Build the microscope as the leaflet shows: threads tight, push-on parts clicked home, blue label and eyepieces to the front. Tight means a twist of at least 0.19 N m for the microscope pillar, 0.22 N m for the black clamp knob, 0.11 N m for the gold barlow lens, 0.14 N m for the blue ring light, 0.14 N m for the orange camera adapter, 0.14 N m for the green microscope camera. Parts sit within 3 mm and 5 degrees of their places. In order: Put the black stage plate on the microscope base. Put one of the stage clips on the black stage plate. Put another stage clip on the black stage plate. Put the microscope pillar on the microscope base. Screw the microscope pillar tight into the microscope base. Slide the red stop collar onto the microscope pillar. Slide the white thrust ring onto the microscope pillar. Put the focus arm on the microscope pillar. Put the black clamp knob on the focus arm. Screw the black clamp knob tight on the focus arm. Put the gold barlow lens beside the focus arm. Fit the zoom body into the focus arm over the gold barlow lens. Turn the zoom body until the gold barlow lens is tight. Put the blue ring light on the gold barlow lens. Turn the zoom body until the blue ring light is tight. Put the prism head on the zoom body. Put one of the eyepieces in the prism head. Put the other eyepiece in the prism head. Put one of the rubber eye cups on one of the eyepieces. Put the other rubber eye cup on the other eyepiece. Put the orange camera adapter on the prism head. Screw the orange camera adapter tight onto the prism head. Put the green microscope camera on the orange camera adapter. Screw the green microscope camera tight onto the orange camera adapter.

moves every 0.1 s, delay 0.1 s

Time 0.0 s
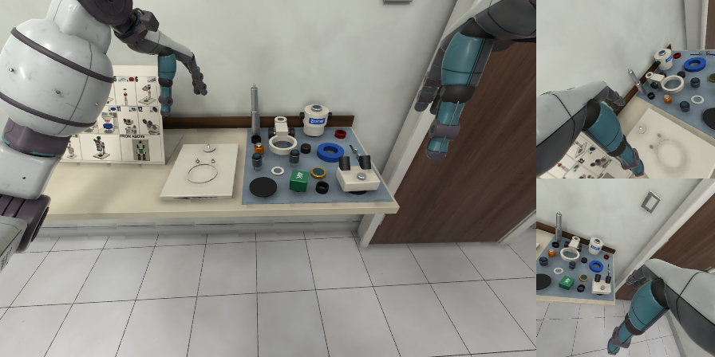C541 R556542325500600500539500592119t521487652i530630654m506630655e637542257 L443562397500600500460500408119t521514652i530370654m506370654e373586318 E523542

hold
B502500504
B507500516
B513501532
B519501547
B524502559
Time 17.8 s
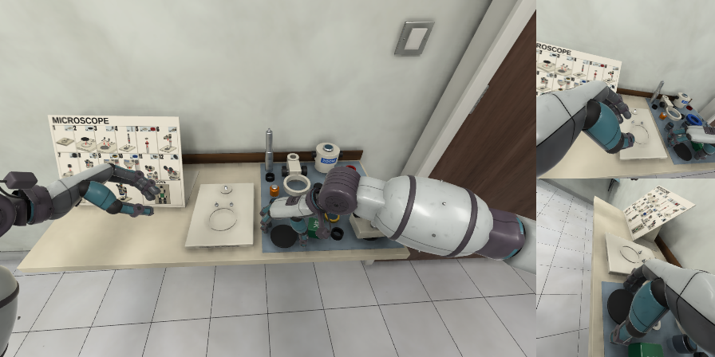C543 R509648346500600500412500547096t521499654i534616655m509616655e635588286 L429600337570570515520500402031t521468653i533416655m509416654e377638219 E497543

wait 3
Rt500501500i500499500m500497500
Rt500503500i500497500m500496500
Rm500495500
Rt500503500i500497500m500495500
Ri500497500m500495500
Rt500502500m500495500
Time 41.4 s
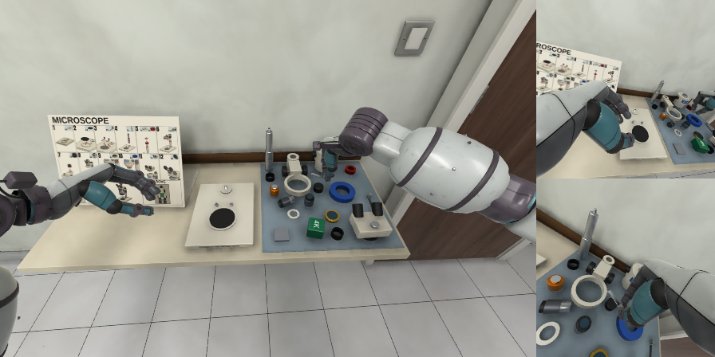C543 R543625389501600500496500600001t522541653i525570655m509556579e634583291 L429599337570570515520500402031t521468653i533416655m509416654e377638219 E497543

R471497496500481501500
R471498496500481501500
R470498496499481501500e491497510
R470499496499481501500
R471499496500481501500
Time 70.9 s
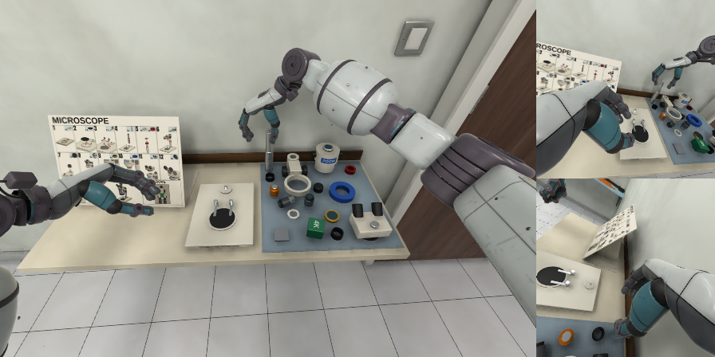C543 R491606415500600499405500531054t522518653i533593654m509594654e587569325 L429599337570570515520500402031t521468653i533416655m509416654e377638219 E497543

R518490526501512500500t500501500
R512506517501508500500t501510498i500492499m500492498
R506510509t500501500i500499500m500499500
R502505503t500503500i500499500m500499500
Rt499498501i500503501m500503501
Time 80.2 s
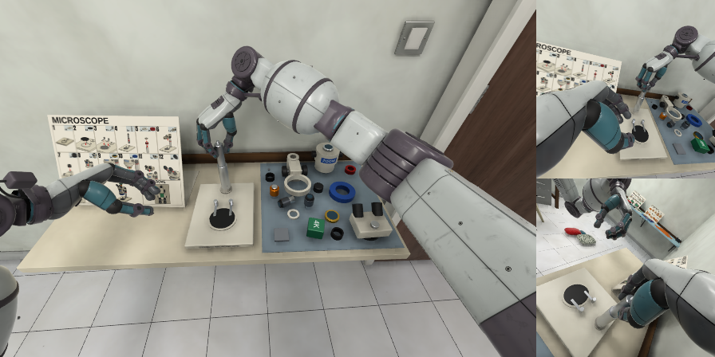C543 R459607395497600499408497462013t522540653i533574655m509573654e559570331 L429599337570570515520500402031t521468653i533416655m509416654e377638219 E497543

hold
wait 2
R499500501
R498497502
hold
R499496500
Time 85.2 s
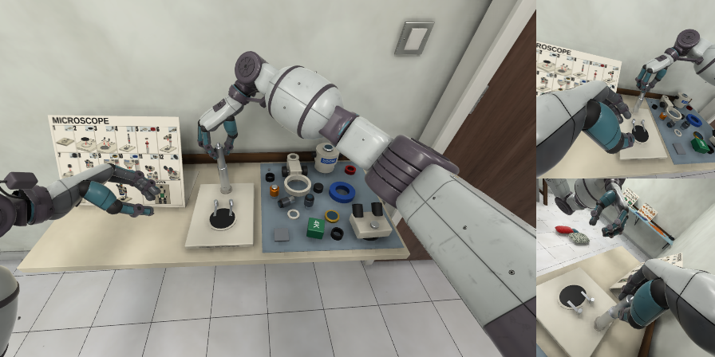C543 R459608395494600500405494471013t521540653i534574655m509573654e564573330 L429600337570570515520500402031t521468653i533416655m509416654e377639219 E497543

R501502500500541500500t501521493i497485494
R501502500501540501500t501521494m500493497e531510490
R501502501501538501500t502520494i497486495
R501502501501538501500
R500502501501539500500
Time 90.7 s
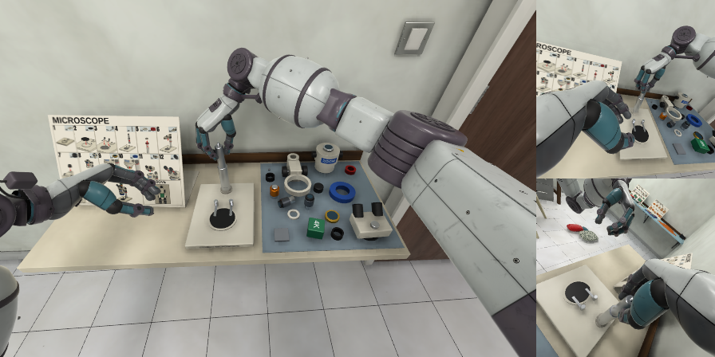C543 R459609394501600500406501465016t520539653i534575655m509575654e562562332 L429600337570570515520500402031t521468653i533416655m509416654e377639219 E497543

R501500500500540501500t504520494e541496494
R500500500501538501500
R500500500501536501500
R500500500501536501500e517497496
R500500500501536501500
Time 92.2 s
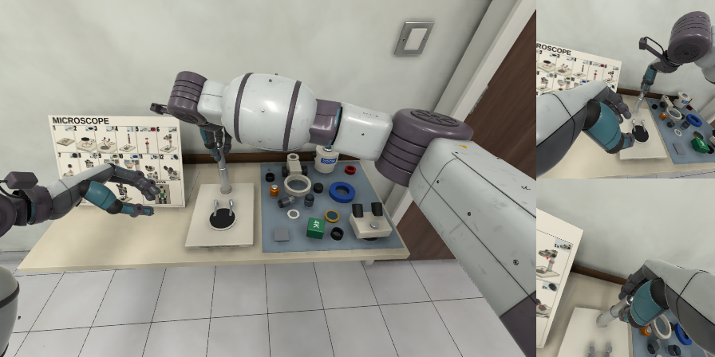C543 R459609394498600500537501593014t520540653i534575655m509574653e560560333 L429599337569570515520500402031t521468653i533416655m509416654e377638219 E497543

R499500500500520497500e474476503
Rt506520494
R500499501499501499500
hold
hold
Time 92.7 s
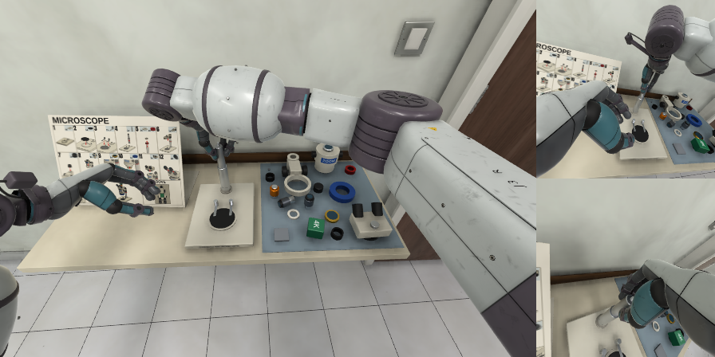C543 R459609394500600501568500574014t520540653i534575655m509575653e548553334 L429599337570570515520500402031t521468653i533416655m509416654e377638219 E497543

R500500500500498499500t505515496i498491498m499495498
R500500500500495499500t502505499i499497499m500498499
R500499501499490500500t500499500i500500499m501500500
R500500501499484500500i500500499m500501500e518494500
R501500501500470500500t500499500i500501500m500501500
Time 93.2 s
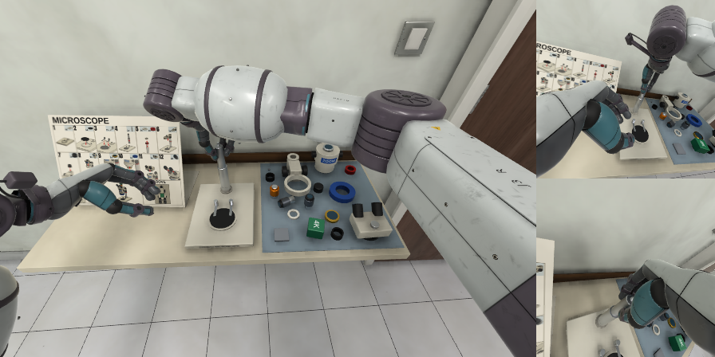C543 R459609394500600500562500579016t520539653i534576655m509575654e551552334 L429599337570570515520500402031t521468653i533416655m509416654e377638219 E497543

R501500501500456500500m500501500e547493498
R502501501499449500500t499498499i500503500m500503499
R502500501499449501500m500503500e550498493
R501500501499452501500m500502500
R501500501499455501500e534495493
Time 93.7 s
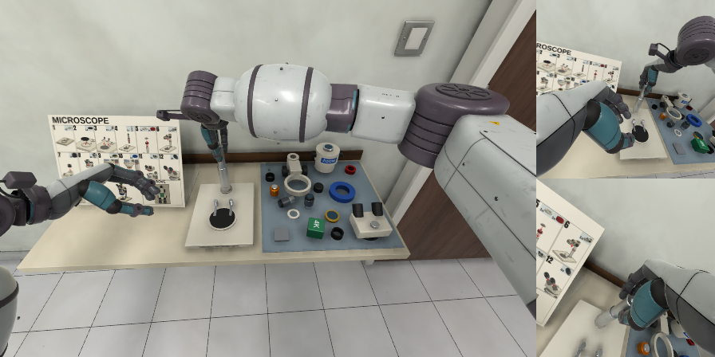C543 R459609394501600500490500599023t520535653i534579654m509579653e572549333 L429599337570570515520500402031t521468653i533416655m509416654e377638219 E497543

R501501501499459502500e527494494
R501499501499462502500t501500500i500501500
R501500501499465502500
R501500501499466501500t501500501m500501501
R501500501498466501500t501500501e497510500
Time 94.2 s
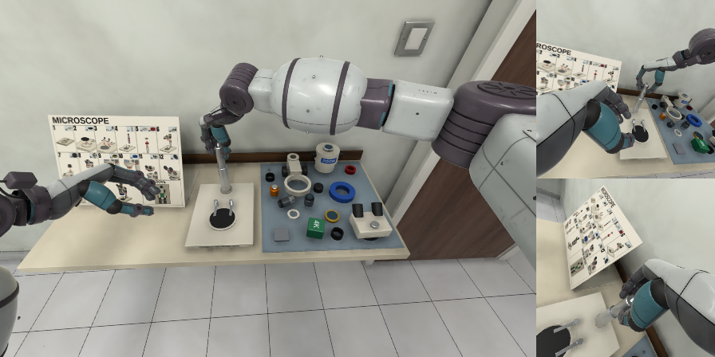C543 R459609394501600501424500566024t520535652i534580654m509579654e583548330 L429599337570570515520500402031t521468653i533416655m509416654e377639219 E497543

R499500501498466501500
R499501500499466501500
R499501499499465500500e475524503
R500500500499463500500
R499501500498460500500t501500500
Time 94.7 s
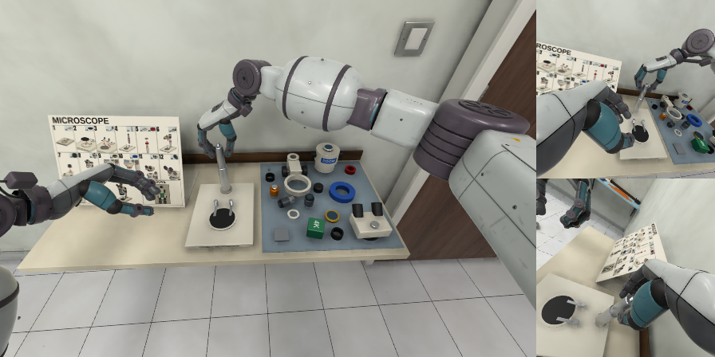C543 R459609394500600501400500508025t521535653i534580654m509580654e577557331 L429600337569570515520500402031t521468653i533416655m509416654e377638219 E497543

R499501500498457499500
R498500499499464499500
R498499498499481499500
R500500499
hold
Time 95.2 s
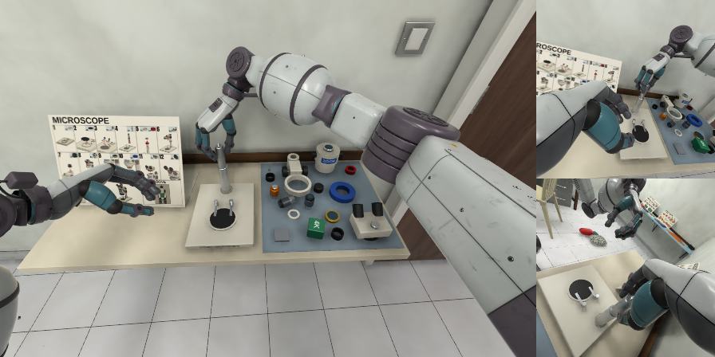C543 R459609395499600501414500449025t521535653i534581654m509580654e557559333 L429600337570570515520500402031t521468653i533416655m509416654e378638219 E497543

hold
hold
hold
hold
R500500499500501500500t500502500i500499500m500498500
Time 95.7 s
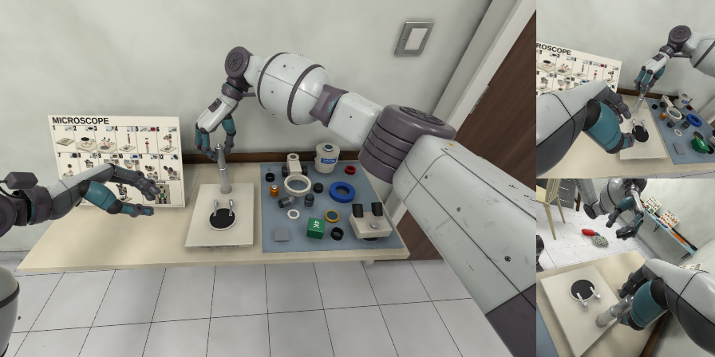C543 R459609395500600500414500448025t521535653i534581654m509580654e556559333 L429600337570570515520500402031t521468653i533416655m509416654e377639219 E497543

R500500500500502500500t500505500i500496500m500495500
R501500500500503500500t500505500m500495500
R500500500500505501500t500502500i500496500m500495500
R500500500500511501500t500499500i500495500m500499500
R500500500500519500500t501508498i499498499m500497498
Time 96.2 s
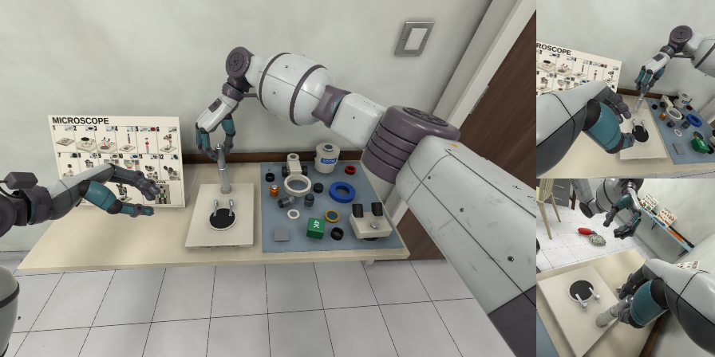C543 R459609395500600500412500453018t521538654i534577655m509576655e558560333 L429600337570570515520500402031t521468653i533416655m509416654e377639219 E497543

R501500500500530500500t502516495i498496498m499494497e538494497
R501500501501539500500t503523493i498493497m499491496e548471497
R500499500501540501500t503521494e543456497
R500499500501536502500t502519494m500493497
R500499500501533502500i498491497e521470497
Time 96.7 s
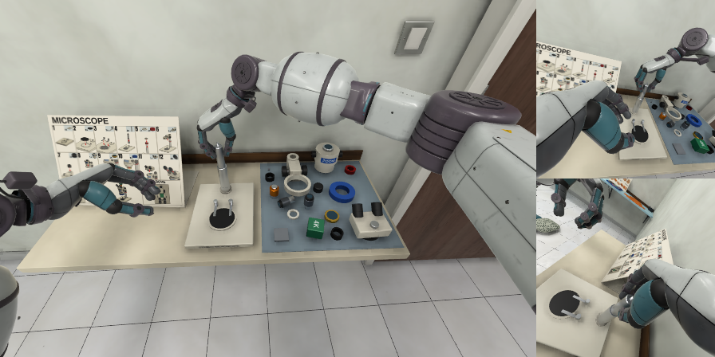C543 R459609394502600500400502507014t522540653i534577654m508573654e576550332 L429599337570570515520500402031t521468653i533416655m509416654e377639219 E497543

R500499501501531501500
R499499501501530501500e507478498
R499499501501531501500
R499499501501532501500
R499499501501533500500
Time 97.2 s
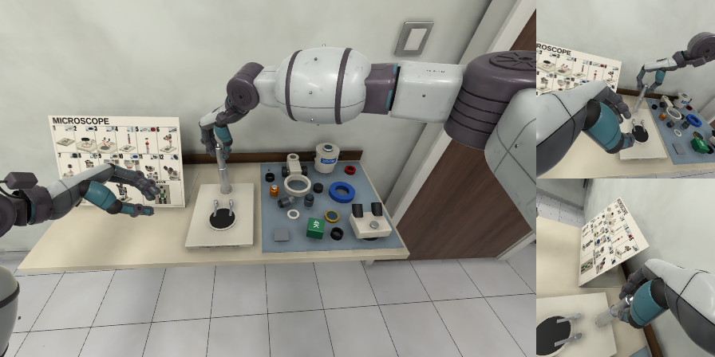C543 R459609394500600500421500562014t522540653i534576654m509573654e582537331 L429600337570570515520500402031t521468653i533416655m509416654e377639219 E497543

R499499501501534500500
R499499501501537500500
R499499501500542499500e471495506
R498499501500547499500
R498499501501549499500e453498507
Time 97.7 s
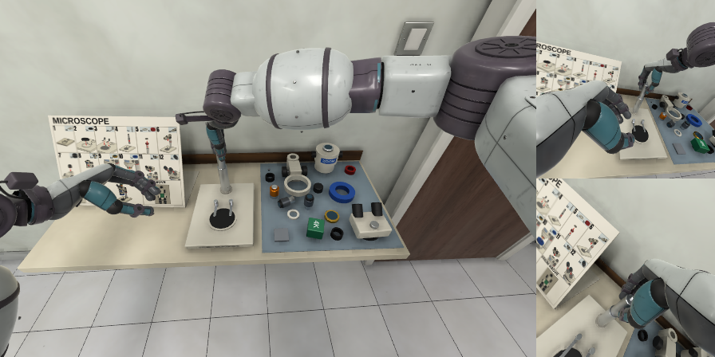C543 R459609393499600499477501597014t521540653i534576654m509573654e575533332 L429600337569570515520500402031t521468653i533416655m509416654e377639219 E497543

R498499501501550499500
R498499500500550498500e444505504
R498499500500544498500
R498499500500526498500
R499498500500510499500
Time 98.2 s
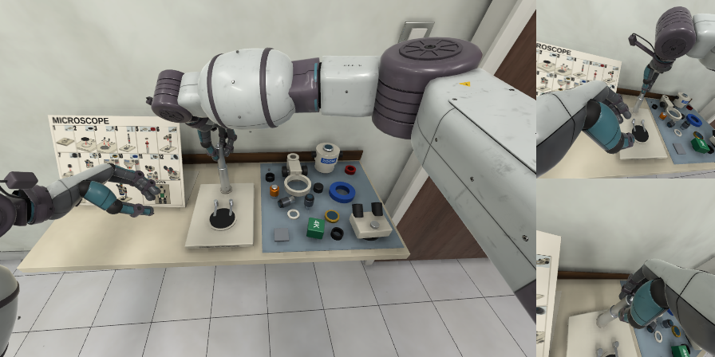C543 R459609393499600500561501579014t520540653i533576654m509573654e551536335 L429600337569570515520500402031t521468653i533416655m509416654e377638219 E497543

R500499501500502499500
hold
hold
hold
R500498501499498500500t503513496i499494498m500496498
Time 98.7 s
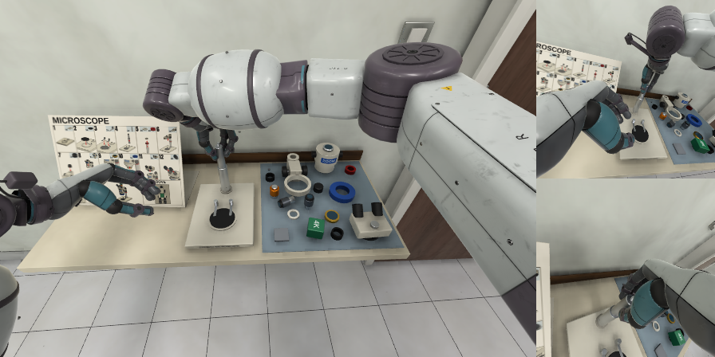C543 R459609394500600501568500574014t520540653i533576654m509574654e547537335 L429600337570570515520500402031t521468653i533416655m509416654e377638219 E497543

R500498501499495500500t501503500i500499500m500499500
R500499501500490500500t500499500i500501500m500501500
R500499501500484499500e514493500
R500499502500470499500i500501500m500501500
R500499501500456500500t500500499i500501500m500501500e546491497
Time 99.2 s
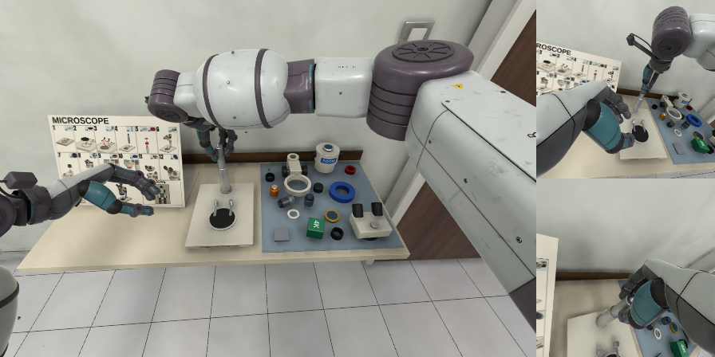C543 R459609394500600500556500583018t520537653i534577654m508575654e551535335 L429599337570570515520500402031t521468653i533416655m509416654e377638219 E497543

R502500501499449501500t500499500i500502500m500502500
R503500501499449501500i500501500e552498493
R502501501499452501500t499500500
R501500501500456501500e534496493
R501500501500461501500
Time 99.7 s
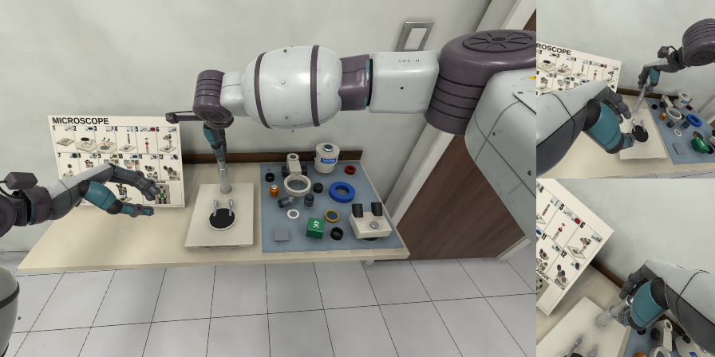C543 R459609394501600500473500596022t520536653i534579654m508578654e574533332 L429600337570570515520500402031t521468653i533416655m509416654e377639219 E497543

R501498502499466501500
R501500501499468501500e511508498
R501500502499469501500
R500500501499470501500t500501500
R500501501498470501500t501500500m500502500
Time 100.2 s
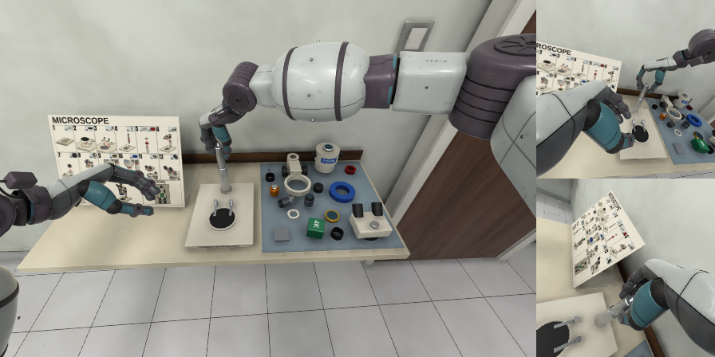C543 R459609394501600501420500560022t519536653i534579654m508578654e582534330 L429599337570570515520500402031t521468653i533416655m509416654e377638219 E497543

R500501500499469501500e495537501
R500501500499467500500e485549502
R500502500499464500500i500501500e473554502
R500502499498461500500t501500500
R500502499498458499500
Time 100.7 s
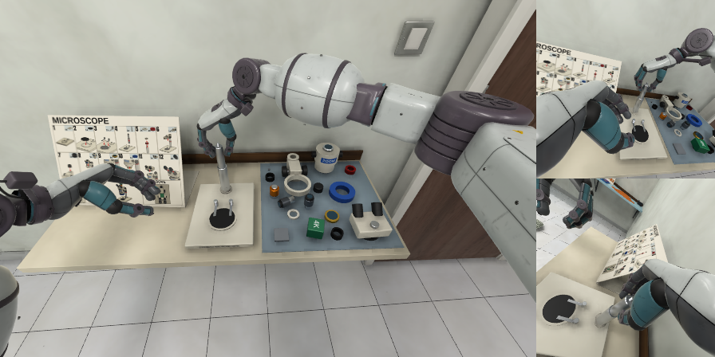C543 R459609395500600501400500505023t520536653i534579654m508580654e576555331 L429600337569570515520500402031t521468653i533416655m509416654e377638219 E497543

R499500499499457499500m501501500
R498500499499469500500
R499500499499486499500
hold
hold
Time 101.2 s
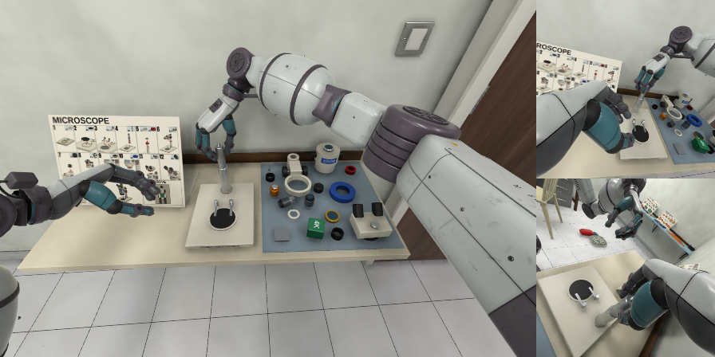C543 R459609395499600500414500449024t521536653i534580654m509581654e558559333 L429600337570570515520500402031t521468653i533416655m509416654e378638219 E497543

hold
hold
R499500500500501500500t501501500m500499500
R500500500500502500500t501504500i500497500m500496500
R501500500500503500500t500505500m500495500
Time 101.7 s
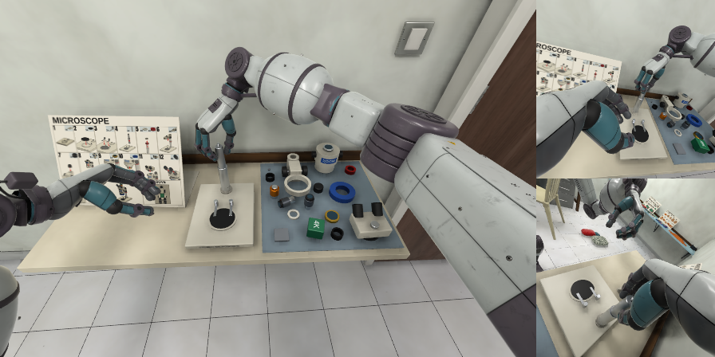C543 R459609394500600500414500449024t521536653i534580654m509580654e557558333 L429600337570570515520500402031t521468653i533416655m509416654e377639219 E497543

R500500500500505500500t500499500i500496500m500495500
R500500500500511500500t500498500i500496500m499500500
R500500500500519500500t501505499i500499500m499499499
R501500500500530501500t501514497i499497499m499495498e539493497
R500500501501539501500t502520494i498493497m500492496e547471497
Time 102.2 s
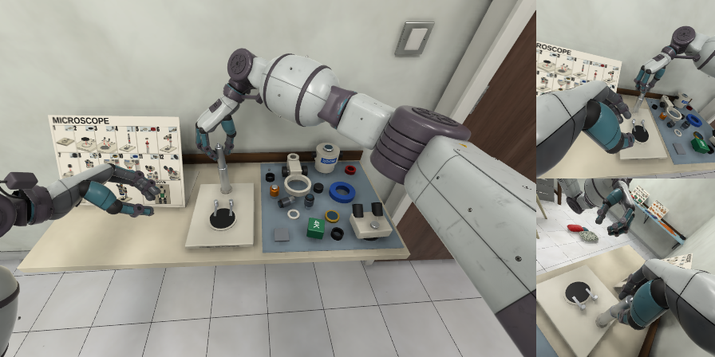C543 R459609394501600500406501465019t521537653i534576655m509576654e563559333 L429600337570570515520500402031t521468653i533416655m509416654e377639219 E497543

R500499500501540501500t503520494i498492497m500492497e542455497
R500499499501536502500i498490497e530459497
R500499500501532502500
R500499500501531501500
R499499500500530501500
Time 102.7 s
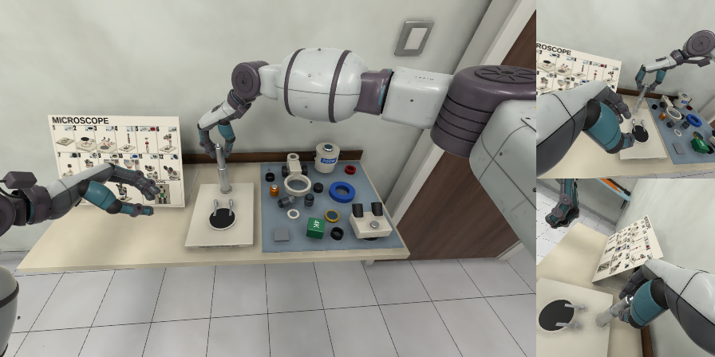C543 R459609394501600500405501531014t521540653i534577654m509573653e581541331 L429599337570570515520500402031t521468653i533416655m509416654e377638219 E497543

R499499501500530501500e501482499
R499499501501530501500
R499499500501532500500
R499499500501533500500
R498499501501535499500
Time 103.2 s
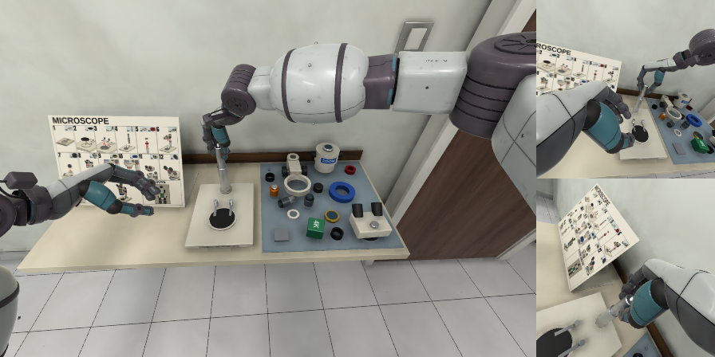C543 R459609394500600499437500578014t520540653i534576654m509573653e581532331 L429600337570570515520500402031t521468653i533416655m509416654e377639219 E497543

R498499500501540499500e473493505
R498499500501546499500
R498499500501549499500e453497507
R498499500500550499500
R498499500500550499500e446503504
